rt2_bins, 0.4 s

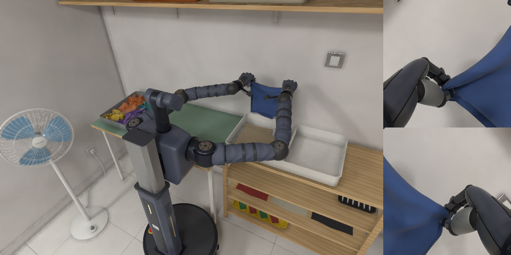R 732 -414 1131, 75 -1 -66, 65 20 74, 1, tips 15 37 124, 20 54 125, 4 53 125, -12 48 122, -27 50 110. L 730 -190 1132, 74 -1 -67, -65 23 -73, 3, tips 18 -38 124, 22 -57 126, 4 -55 126, -13 -49 122, -27 -51 109. Base. Camera -640 -687 1880, 64 48 -60, 54 -84 -9

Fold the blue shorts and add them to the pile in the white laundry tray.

0 138 118 99 122 125 133 255 128 128 128 128 128 128 128 128 128 128 128 128 128 128 128 138 118 98 133 124 124 255 128 128 128 128 128 128 128 128 128 128 128 128 128 128 128 128 128 128
